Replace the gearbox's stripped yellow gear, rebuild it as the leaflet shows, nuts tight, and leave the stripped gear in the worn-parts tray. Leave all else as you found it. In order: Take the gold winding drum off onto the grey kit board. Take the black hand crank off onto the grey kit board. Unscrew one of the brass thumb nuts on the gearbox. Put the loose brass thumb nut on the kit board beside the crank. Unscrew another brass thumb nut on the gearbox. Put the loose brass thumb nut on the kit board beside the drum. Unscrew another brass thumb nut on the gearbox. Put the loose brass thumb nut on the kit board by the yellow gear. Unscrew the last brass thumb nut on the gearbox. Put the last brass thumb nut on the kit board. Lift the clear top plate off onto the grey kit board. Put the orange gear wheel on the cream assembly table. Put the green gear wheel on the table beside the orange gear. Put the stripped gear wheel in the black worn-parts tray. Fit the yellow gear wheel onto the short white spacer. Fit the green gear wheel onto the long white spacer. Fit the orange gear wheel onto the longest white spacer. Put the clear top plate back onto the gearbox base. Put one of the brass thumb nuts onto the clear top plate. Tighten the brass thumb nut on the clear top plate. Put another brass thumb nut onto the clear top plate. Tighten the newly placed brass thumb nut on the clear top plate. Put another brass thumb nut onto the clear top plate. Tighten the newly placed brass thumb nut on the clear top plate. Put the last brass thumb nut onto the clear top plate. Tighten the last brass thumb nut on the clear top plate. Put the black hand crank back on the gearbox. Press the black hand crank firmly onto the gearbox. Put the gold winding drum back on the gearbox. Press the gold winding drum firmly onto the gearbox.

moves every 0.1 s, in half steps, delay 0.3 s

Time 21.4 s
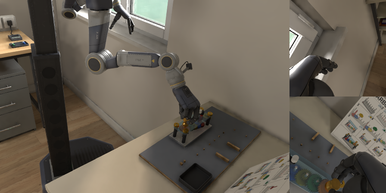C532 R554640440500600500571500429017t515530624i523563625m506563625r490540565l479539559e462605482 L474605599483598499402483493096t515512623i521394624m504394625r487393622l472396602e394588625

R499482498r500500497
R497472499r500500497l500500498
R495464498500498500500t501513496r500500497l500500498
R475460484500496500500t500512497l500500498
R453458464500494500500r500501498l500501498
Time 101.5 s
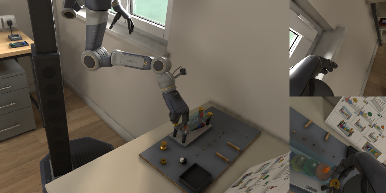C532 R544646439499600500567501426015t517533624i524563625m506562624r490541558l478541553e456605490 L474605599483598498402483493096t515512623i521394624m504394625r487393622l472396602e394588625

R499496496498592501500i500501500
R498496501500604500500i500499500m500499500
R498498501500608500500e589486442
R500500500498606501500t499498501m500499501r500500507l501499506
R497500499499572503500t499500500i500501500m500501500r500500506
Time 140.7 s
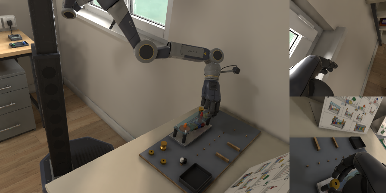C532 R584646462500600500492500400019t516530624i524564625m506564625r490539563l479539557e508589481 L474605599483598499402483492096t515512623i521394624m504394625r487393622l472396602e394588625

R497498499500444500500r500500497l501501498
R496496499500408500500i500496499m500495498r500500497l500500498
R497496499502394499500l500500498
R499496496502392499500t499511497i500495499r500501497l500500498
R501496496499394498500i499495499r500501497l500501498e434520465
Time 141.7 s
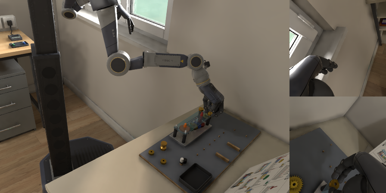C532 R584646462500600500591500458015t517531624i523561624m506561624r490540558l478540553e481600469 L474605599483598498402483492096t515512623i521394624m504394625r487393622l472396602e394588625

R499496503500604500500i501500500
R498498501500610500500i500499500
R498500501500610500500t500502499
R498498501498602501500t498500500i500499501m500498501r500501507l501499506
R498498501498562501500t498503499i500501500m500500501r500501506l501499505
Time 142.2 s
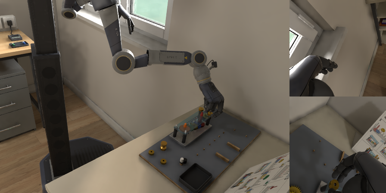C532 R584646462500600501549500413019t517529624i524564624m507563624r490540559l478540554e494597476 L474605599483598499402483493096t515512623i521394624m504394625r487393622l472396602e394588625

Rt499508499i500499500m500498500r500501503l501500503
R497500499t501512497i499497499m499496498r500500497l500500498
R497498499500492500500t501506499i499499500m500498499r500500497l501500497
R497498499500454500500t501507498i500498499m500496498r500500497
R496498499501414502500t500508498m500495498r500500497l501501498
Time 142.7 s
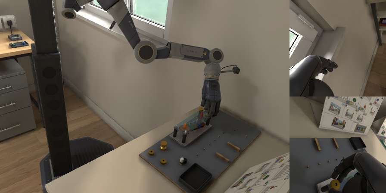C532 R584646462501600500493500400017t515531624i524563625m507563625r490540565l479539558e507589480 L474605599483598499402483493096t515512623i521394624m504394625r487393622l472396602e394588625

R497496499500396500500t500509497i500497499l500500498
R499496496500392500500t499510497r500500497l500500498
R501496496499394498500t499512497i499496499m500495498r500501497l500500498e431524470
R502496495501400497500t499510497m500496498r500500498e451508452
R501498496501436497500t499504499i500499500m500499500r500500501l501500500
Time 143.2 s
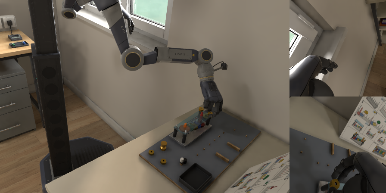C532 R584646462499600500555501417015t517532624i524562624m506562625r490540560l479540554e488599475 L474605599483598499402483493096t515512623i521394624m504394625r487393622l472396602e394588625

R499500498499482498500t500499500i500501500m500501500l500500501
R501498497499538498500t500498500i500502500m500503500e514500520
R501498497502582499500i500502500l500500501e539496537
R501498502502602499500
R499496503500608500500t500502499i500499500
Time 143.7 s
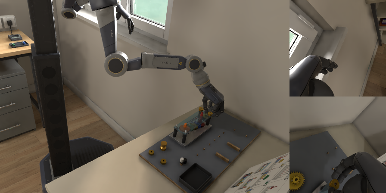C532 R584646462500600500590500456017t517530624i524562624m506562625r491540559l479540554e482601471 L474605599483598499402483492096t515512623i521394624m504394625r487393622l472396602e394588625

R498498501498610501500i500499500
R499502498498608501500
R497500499500574500500
R496496501500528500500
R496498499
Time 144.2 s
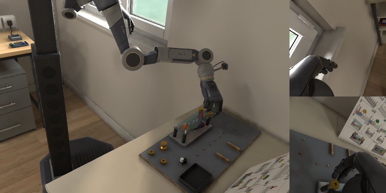C532 R584646462501600500515500401019t517530624i524563624m506565624r491540560l479540554e504592480 L474605599483598499402483493096t515512623i521394624m504394625r487393622l472396602e394588625

R497498499
Rt498498501i500501501m500499501r499500507l500499505
Rt498501500m500500501r499500506
Rt499506499i500499500m500498500r500500503l500500503
Rt500513497i499494499m500494498r500500497l501501498
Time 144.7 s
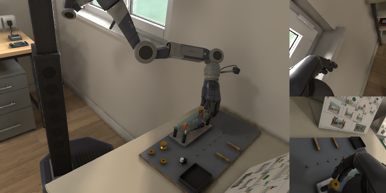C532 R584646462501600500492500400019t517529624i524563624m506565624r491540560l479540554e507589481 L474605599483598499402483492096t515512623i521394624m504394625r487393622l472396602e394588625

R497498499500496500500t501514496i499494498m500494497r500500497
R497496499500462500500i499495499m500494498r500500497
R496496499500418500500t501513496i499495498r500500497l501500498
R497494499500396500500l500500498e407548466
R499494498500392500500r500500497l500500498
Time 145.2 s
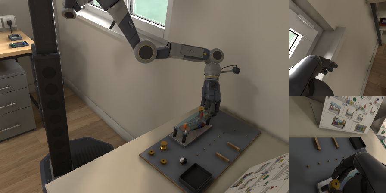C532 R584646462500600500498500400015t515532624i523561625m506562624r490540562l479540556e504592480 L474605599483598498402483492096t515512623i521394624m504394625r487393622l472396602e394588625

R501494496499394498500r500501497l500500498e428524473
R501494496501398497500t499511497i500495499r500500498e446510456
R501496497501428497500t500505499i500498500m500498500r499500500
R499498498t500499500i500501500m500501500r500500502l500500501
R500498500499526498500t500499500i499502500m500502500
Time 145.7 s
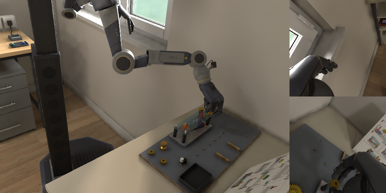C532 R584646462499600500581501442014t517532624i523562625m506561625r490540558l479540553e483600471 L474605599483598499402483493096t515512623i521394624m504394625r487393622l472396602e394588625

R501496497500574500500t500499500i500503500m500503500r500500501e534496534
R500496500500600500500i500502500m500502500
R499498503500608500500t500501499i500501500
R498498501500610500500i500499500
R496500501500610500500t499500500i501501500r500500502l501500502
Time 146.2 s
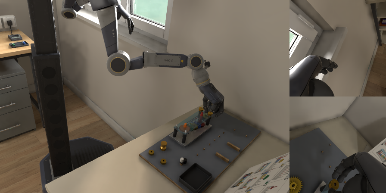C532 R584646461500600501572501431020t516528624i523564625m506564625r490540560l478540554e488599475 L474605599483598499402483493096t515512623i521394624m504394625r487393622l472396602e394588625

R496500501498580501500r500500506l501499505
R498500501498534501500t499505500i500499500m500498500r500500505
Rt500510497i499496499m500495498r500501500l500501500
Rt501513497i499494499m500494498r500500497l501500497
R497498499501470502500r500500497l501500497
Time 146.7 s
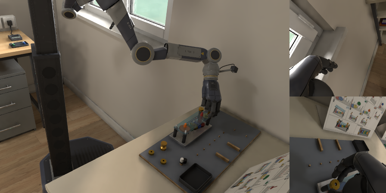C532 R584646462501600500494500400021t516529624i524565625m506564625r490540563l479539557e507589481 L475605599483598499402483493096t515512623i521394624m504394625r487393622l472396602e394588625

R497496499501426502500t500512497i499496499m499494498r500500497l501501498
R497494499500400500500i499495499m499493498r500500497l500500498
R497494497501392497500t499512496l500500498e410542469
R499496496501392497500r500501497l500500498
R501496496499396498500i500494498l500501498e443514459
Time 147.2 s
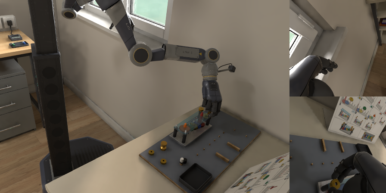C532 R584646462500600500529500404014t517533624i523562625m506562625r490540561l479540555e495597477 L474605599483598498402483493096t515512623i521394624m504394625r487393622l472396602e394588625

R501496497499420498500t499506498i500497499m500497499r500500499l500500499e466502453
R499498498499462498500t500501500i500501500m500501500r500499501l500499501
R501498497499516498500t500499500i499502500m500502500l500500501e506500511
R501498497502566499500t500498500i499503500m500503500l500500501e528498537
R499498498502596499500m500503500r500500501
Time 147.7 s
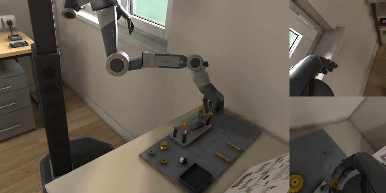C532 R584646462500600500592500460015t517532624i524561625m506561625r490541558l479540552e481601469 L474605599483598499402483492096t515512623i521394624m504394625r487393622l472396602e394588625

R499496503500606500500
R499496503498610501500
R499500498498610501500
R499502498498590501500t499499500i501500500m500501500r500500502l501500502
R498498501500546500500i501501500
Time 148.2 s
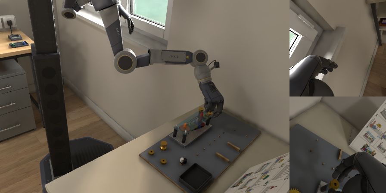C532 R584646462500600501542501409021t517529624i523565625m506565625r490540559l478540554e496596477 L474605599483598499402483493096t515512623i521394624m504394625r487393622l472396602e394588625

R496496499500512500500
Rt499499500r500500502l500500502
R497498499
Rt499504500i500497500m501496500r499500505l500500504
hold
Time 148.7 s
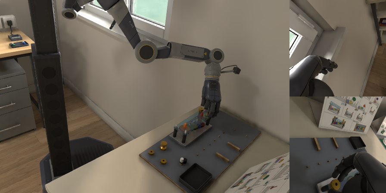C532 R584646462501600500492500400022t516528624i523566625m506566625r491540561l479539555e507589481 L474605599483598499402483493096t515512623i521394624m504394625r487393622l472396602e394588625

R498500501500498500500i500497500
Rt500502499i500501500m500501500r500501500
R497498499500478500500t501507498i500499500m499498499r500501498l500500498
R496498499500436500500t501510497i499497499m499496498r500500497
R496496499500404500500r500500497l501500497
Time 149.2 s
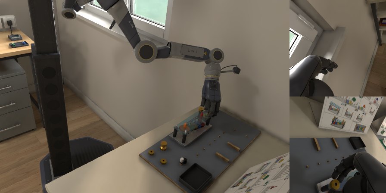C532 R584646462500600500493500400018t515530624i524563625m507563625r490540566l479539560e507589481 L474605599483598499402483493096t515512623i521394624m504394625r487393622l472396602e394588625

R497496499500392500500t500510497i499497499m500496498r500500497
R499496496500392500500t499510497r500500497l501501498e420530474
R501496496499394498500t498511497i500495499m500495498r500500497l501500498e439516461
R501496496501412497500t499507498i500497499m500497499r500500499l500500499e459504453
R499498498501454497500t500501500i500499500m500499500r500500501l500500501
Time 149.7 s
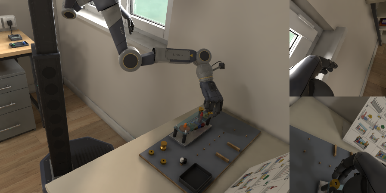C532 R584646462499600500562501421015t517533624i523563625m506562624r490540562l479540556e487600475 L474605599483598498402483493096t515512623i521394624m504394625r487393622l472396602e394588625

R499498498499504498500t500499500i500502500m500502500
R501498497499556498500t500499500l500500501e522500532
R501496497502590499500
R499496503500604500500m500501500
R498498501498610501500
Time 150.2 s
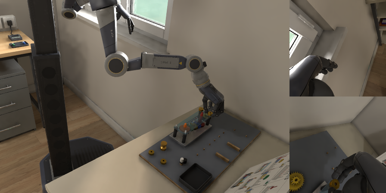C532 R584646462500600500587500451018t517530624i523563625m506563624r490540562l479540556e483601472 L474605599483598499402483492096t515512623i521394624m504394625r487393622l472396602e394588625

R498498501500610500500
R498498501500596500500t498500500i500500501m501500501r500500504l500499503
R498500501498554501500t498504499i500499500r500500503
R497500499t499509498i500497499m500497499r500501500l501500500
Rt501514496i499494498m500494498r500500497l501501497
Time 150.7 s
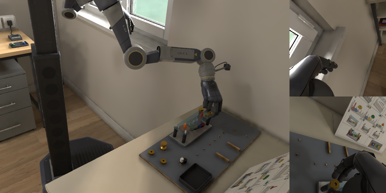C532 R584646462501600500507500400019t517530624i523564625m506564624r490540562l478540556e505591480 L474605599483598499402483493096t515512623i521394624m504394625r487393622l472396602e394588625

R497496497500486500500t501511497i500496499m500496498r500500497
R497496499500444500500t501511497i499496499m500496499r500500497l501500498
R497496499500406500500t500512497r500500497l500500498
R497494499500392500500l500500498
R499494496500392500500t500513496i500495499m500495498r500501497l500500498
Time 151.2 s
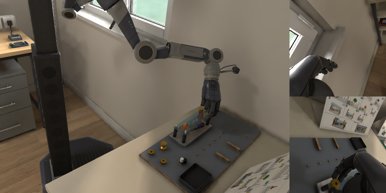C532 R584646462500600500503500400015t516533624i523562625m506563624r490540562l479540556e502593479 L474605599483598498402483492096t515512623i521394624m504394625r487393622l472396602e394588625

R501496496499394498500l500501498e434518466
R502496495499406498500t499509498i500496499m500496499r500500499e454506451
R501498497501444497500t500503499i499499500m500499500r500499501l500500501
R501498497501492497500t500499500i499502500m500502500
R501498497499546498500t500499500i499503500m500504500e517500528
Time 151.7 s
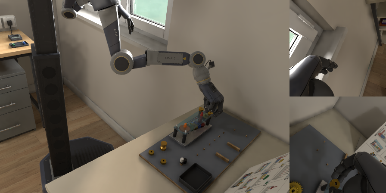C532 R584646462499600500585501447014t517533624i524562625m506562625r490541558l479540553e482600470 L474605599483598498402483493096t515512623i521394624m504394625r487393622l472396602e394588625

R501496497500586500500t499499500i500503500
R499496503500602500500i500501500m500502500
R497496503499608498500t500501499
R498500501500610500500
R499502498500602500500
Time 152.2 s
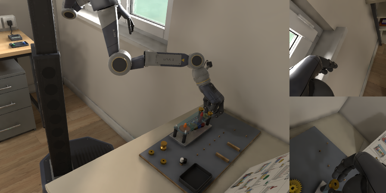C532 R584646462500600501566501425021t516529625i523565625m507566625r490540559l478540554e490599475 L474605599483598499402483493096t515512623i521394624m504394625r487393622l472396602e394588625

R498500501498562501500
R496498501499522503500
hold
hold
hold
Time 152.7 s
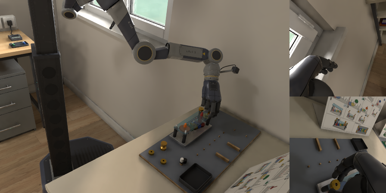C532 R584646462501600500492500400021t516529624i523565625m507566625r490540559l478540554e507589481 L475606599483598499402483493096t515512623i521394624m504394625r487393622l472396602e394588625

hold
Rt499499500i501501500r500500507l501499506
R500498500500498500500t499504500i500499500m500498500r500500506l501499505
Rt500509498i500496499m500496499r500501502l500500502
R497498499499490498500t501513496i499494498m499494498r500500497l500500497
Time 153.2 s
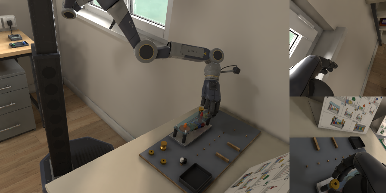C532 R584646462500600500492500400021t516529624i523565625m507566625r490540559l478540554e508589481 L474605599483598499402483492096t515512623i521394624m504394625r487393622l472396602e394588625

R497498499499454498500r500500497l501500497
R496496499500414500500t501511497i500495499m500495498r500500497l501501498
R496494499502394499500t500511497m500496499r500500497l501501498
R499494496502392499500l500500498
R501496496499394498500t499511497i499495499m500495499r500500497l500500498e433522469
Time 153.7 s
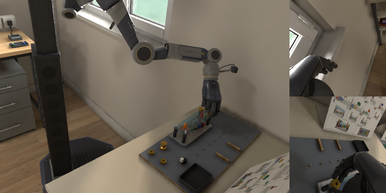C532 R584646462500600500517500401015t516533623i523562624m506563624r490540562l479539556e498595478 L474606599483598498402483493096t515512623i521394624m504394625r487393622l472396602e394588625

R502496495499400498500t499509498i499496499m500496499e451508452
R501498497499436498500t500504499i500499500m500499500r500501500
R499500498499482498500t500500499i500501500m500502500r500500502l500500501
R499498498501536497500t500499499i500503500m500503500e512500521
R501496497502580499500e537494538
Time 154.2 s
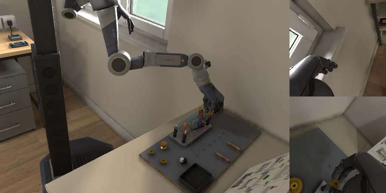C532 R584646462499600500590501457015t517531624i524561625m506561624r491540558l479540553e482601470 L474605599483598498402483492096t515512623i521394624m504394625r487393622l472396602e394588625

R500496500500600500500
R499496503498608501500t500502500
R497498503498610501500t500502500
R499498503500608500500t498498501i500500501m500499501r499500506l500499506
R498500501500572500500t498500500i500501500m500500501l500499505
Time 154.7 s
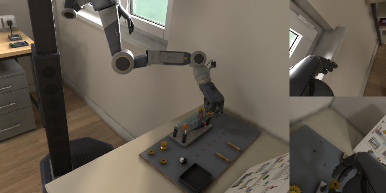C532 R584646462500600501553500415020t517529623i524564625m506564624r491540560l479540554e493597477 L474605599483598499402483493096t515512623i521394624m504394625r487393622l472396602e394588625

R497500499498526501500t499505499i500498500m500498500r500501503l500500503
Rt501512497i499495499m500495498r500501498l501501498
R497496499500496500500t501513496i499494498m500494497r500500497
R497496499500462500500r500500497l501501497
R497496499500418500500t501512497i500495499m500495498r500500497
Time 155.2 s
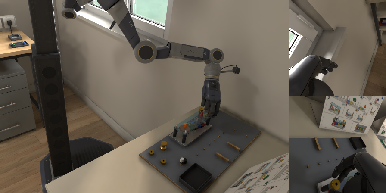C532 R584646462500600500492500400018t515530624i524564625m506563625r490540565l478539559e507589481 L475605599483598499402483493096t515512623i521394624m504394625r487393622l472396602e394588625

R497494499500396500500l500500498
R499494498500392500500t500511497r500500497l500500498e414538470
R501496496502394499500l500500498
R502496495501398497500m500495499e447510455
R501496497499428496500t500505499i499498500m500498500
